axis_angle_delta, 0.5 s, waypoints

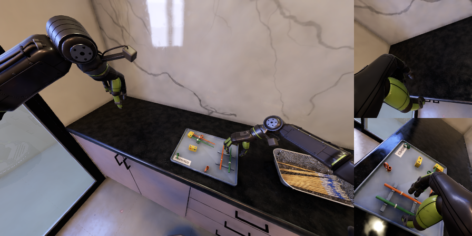R 448 -341 85, -15 8 -99, 49 87 0, 46, tips 15 16 124, 24 76 126, 6 78 125, -10 40 66, -21 39 60. L 516 155 383, 0 0 -100, -100 0 0, 29, tips 15 -14 125, 15 -72 125, 6 -44 74, -10 -40 66, -21 -39 60. Base. Camera 109 -10 605, 78 -8 -62, -10 -100 0

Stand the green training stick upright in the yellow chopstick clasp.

right position: -0.1 0.0 -1.3; rotation: -0.22 -0.97 0.08 0.6; gripper: 2.0; thumb: 0.0 1.1 0.0; index: 0.0 -1.3 0.0; middle: 0.0 -1.4 0.0; ring: 0.0 0.0 0.0; little: 0.0 0.0 0.0
left position: 0.0 0.1 0.0; gripper: 0.5; thumb: 0.1 -2.1 -0.4; index: 0.2 2.3 -0.5; middle: 0.0 0.0 -0.1; ring: 0.0 0.0 -0.2; little: 0.0 0.0 -0.1
base: 0.0 0.0 0.0
